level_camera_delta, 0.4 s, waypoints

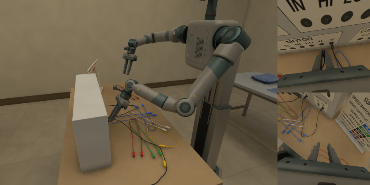R -106 401 1357, -23 93 -27, -75 0 66, 34. L -173 567 881, -52 83 -17, -32 0 95, 12. Base. Camera 646, 0 40 92, 100 -1 0

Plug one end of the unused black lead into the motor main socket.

R500500500 L498500499500500500489 B500500500
